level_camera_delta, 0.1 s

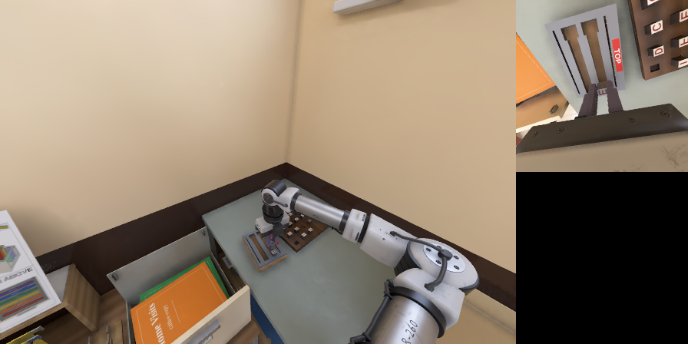R 50 540 430, 0 100 0, 88 0 47, 17. Base. Camera 1425, 0 49 87, 100 0 0

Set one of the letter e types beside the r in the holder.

R500506500500501499483 B500500500
